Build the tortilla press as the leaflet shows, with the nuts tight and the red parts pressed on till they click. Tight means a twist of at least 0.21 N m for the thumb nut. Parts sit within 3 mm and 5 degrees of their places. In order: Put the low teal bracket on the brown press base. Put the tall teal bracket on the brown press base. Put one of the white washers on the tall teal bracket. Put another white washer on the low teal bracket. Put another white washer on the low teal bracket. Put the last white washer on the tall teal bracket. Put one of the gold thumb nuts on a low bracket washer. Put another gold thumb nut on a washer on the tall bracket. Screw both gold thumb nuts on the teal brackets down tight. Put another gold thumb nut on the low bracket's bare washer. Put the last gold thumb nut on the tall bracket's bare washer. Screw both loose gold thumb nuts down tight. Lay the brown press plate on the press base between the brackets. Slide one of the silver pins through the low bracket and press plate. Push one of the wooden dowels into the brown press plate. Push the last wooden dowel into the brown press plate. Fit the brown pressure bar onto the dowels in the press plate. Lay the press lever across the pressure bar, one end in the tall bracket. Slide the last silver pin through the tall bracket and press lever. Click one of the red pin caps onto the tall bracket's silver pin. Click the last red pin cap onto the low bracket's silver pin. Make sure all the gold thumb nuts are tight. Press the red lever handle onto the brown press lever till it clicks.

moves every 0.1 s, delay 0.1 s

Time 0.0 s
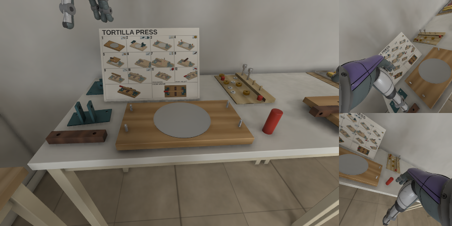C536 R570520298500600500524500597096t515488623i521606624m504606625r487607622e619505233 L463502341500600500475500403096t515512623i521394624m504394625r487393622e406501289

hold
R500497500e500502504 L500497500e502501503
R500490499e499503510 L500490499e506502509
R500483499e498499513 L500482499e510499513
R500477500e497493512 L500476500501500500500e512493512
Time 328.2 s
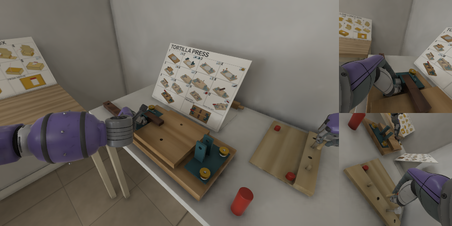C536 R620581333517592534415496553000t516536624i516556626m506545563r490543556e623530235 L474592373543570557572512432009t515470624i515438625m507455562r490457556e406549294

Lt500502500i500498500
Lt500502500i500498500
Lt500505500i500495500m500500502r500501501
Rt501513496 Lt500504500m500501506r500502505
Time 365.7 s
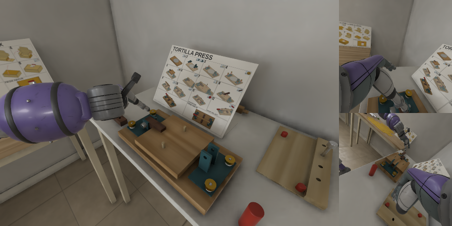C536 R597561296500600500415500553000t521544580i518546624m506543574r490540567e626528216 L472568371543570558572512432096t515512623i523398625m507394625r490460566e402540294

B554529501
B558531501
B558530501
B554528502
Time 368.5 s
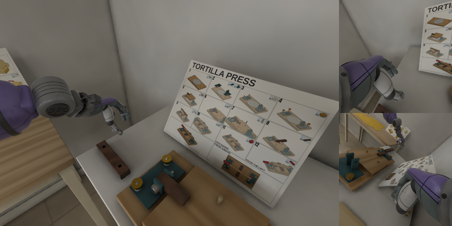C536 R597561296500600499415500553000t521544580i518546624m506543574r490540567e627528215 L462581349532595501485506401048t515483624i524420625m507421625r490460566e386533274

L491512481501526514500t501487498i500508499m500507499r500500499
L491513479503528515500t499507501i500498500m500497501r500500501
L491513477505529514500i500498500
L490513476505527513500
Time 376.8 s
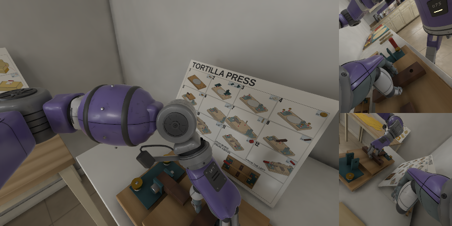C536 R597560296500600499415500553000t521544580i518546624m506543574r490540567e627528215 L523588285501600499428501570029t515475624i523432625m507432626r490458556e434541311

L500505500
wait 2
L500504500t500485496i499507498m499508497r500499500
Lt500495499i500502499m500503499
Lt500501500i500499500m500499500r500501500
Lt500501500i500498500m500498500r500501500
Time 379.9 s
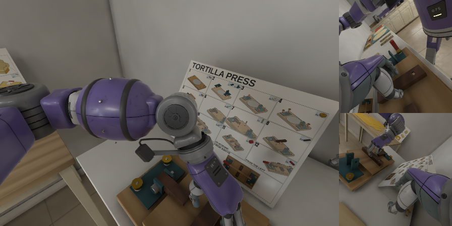C536 R597561296500600499415500553047t516507625i515595627m506543574r490540567e627528215 L523583285501600499429501570046t515483624i524423625m506422625r490460566e434538311

Rt499489498
Rt500496499
R500498501500501500500t500505501i501497501
R500488504498508502500t500511501i500491502
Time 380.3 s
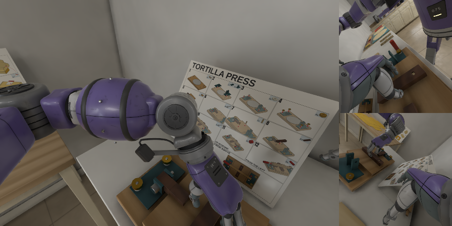C536 R597561296500600499415500553071t515488623i515605624m506543574r490540567e627528215 L523583285501600499429501570046t515483624i524423625m506422625r490460566e434538311

R499474507495516504500t500512501i500489501
R497458506494520505500t500512500i500487500
R495447504494522506500t500511500i500489500
R495440504494525507500t500511500i500488500
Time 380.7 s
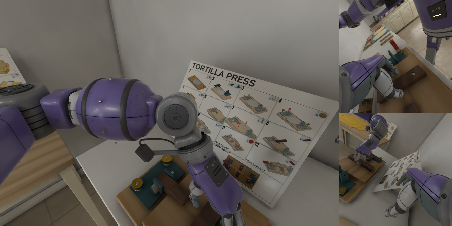C536 R596547298493600493430500572049t515503625i515590625m506543574r490540567e626526217 L523583285501600499429501570046t515483624i524423625m506422625r490460566e434538311

R496439506494529508500t500512500i500487500
R500449509495532510500t500511500i500488500e497483508
R504463513496534512500t500509500i500493500
R509487517497534513500t500507500i500495500
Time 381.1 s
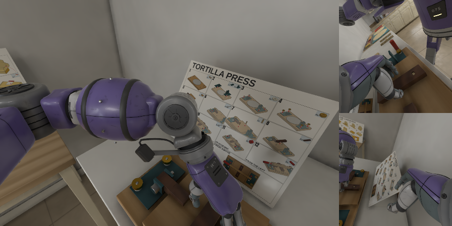C536 R594523301476597492469500595028t515517625i515576625m506543574r490540567e625519222 L523583285501600499429501570046t515483624i524423625m506422625r490460566e434538311

R513509522499534513500t500502500i500496500
R517531525501533512500t500499500i500499500
R520546527502530511500t501508498i501491498m500500499r500500498
R520555525502525509500t500502500i500499500m500501500r500500499
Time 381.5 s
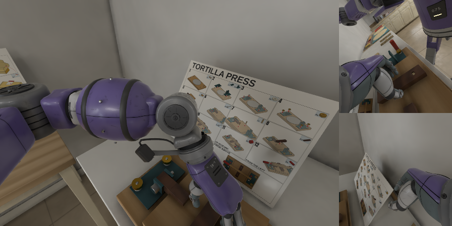C536 R600530312458590508518500598022t515520625i515572625m506543574r490540566e626521220 L523584285501600499429501570046t515483624i524423625m506422625r490460566e434538311

R518558523503521507500t500507499i500493499m500500499
R516559521503518506500t499497501i499503501m500500501r500500501
R516559519503516505500
R515561518503515504500e500510503
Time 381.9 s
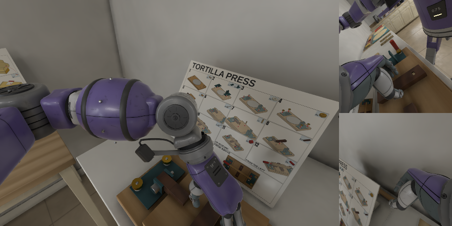C536 R607554323453585524547501588016t515525624i515569625m506543574r490540566e627527215 L523583285501600500429501570046t515483624i524423625m506422625r490460566e434538311

R514562518503514504500e500509505
R513560516503512503500i500501500
R511558514503511502500
R508550512503510502500
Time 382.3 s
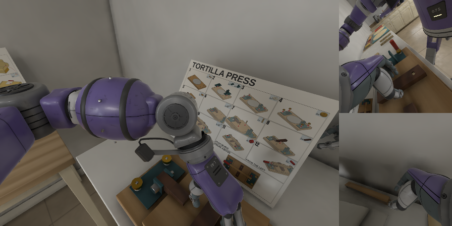C536 R613579331454581537563500578020t515522625i515571626m506544575r490540566e626532218 L523583285501600500429501570046t515483624i524423625m506422625r490460566e434538311

R505539508502507502500
R503524504501504501500
hold
hold
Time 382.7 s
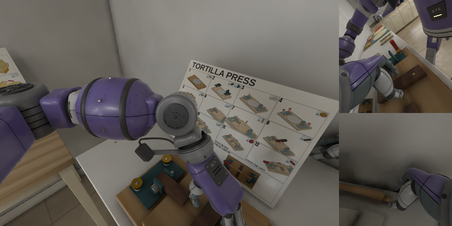C536 R615593334456579543570500572020t515522625i515571626m506544575r490540566e625537223 L523583285501600500429501570046t515483624i524423625m506422625r490460566e434538311

hold
R496506504
R492512508
R490514510499500500500
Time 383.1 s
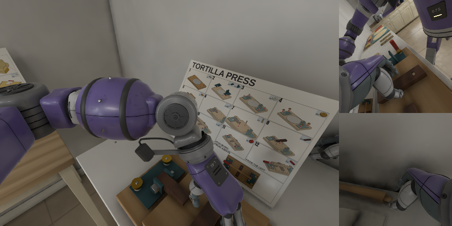C536 R614595335456579543570500572020t515522625i515571626m506544575r490540566e625538223 L523583285501600500429501570046t515483624i524423625m506422625r490460566e434538311

R492511509
R493510506
R496509503
R498508502
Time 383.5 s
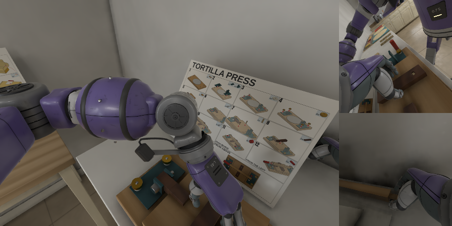C536 R611600338456579542570501572020t515522625i515571626m506544575r490540566e624541228 L523583285501600499429501570046t515483624i524423625m506422625r490460566e434538311

R500506500
hold
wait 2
Rt500507500i500495500
hold
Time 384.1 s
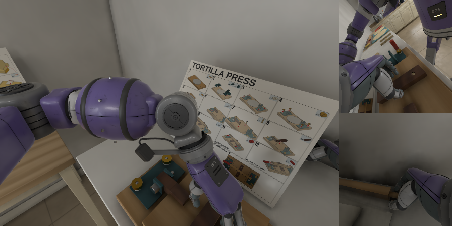C536 R610601338456579542570501572020t515522625i515571626m506544575r490540566e624542229 L523583285501600499429501570046t515483624i524423625m506422625r490460566e434538311

Ri500494500
Rt500506500i500494500
Rt500505500i500494500
Rt500505500i500494500
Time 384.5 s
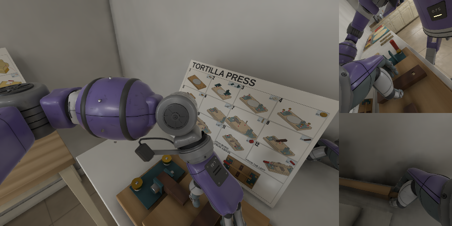C536 R610601338456579542570501572010t515529625i515565626m506544575r490540566e624542229 L523583285501600499429501570046t515483624i524423625m506422625r490460566e434538311

Rt500506500i501494500
Rt500502499i500498499
Rt500508497i501492497m500500499r500500499
Rt501514495i502486495m500500497r500500497
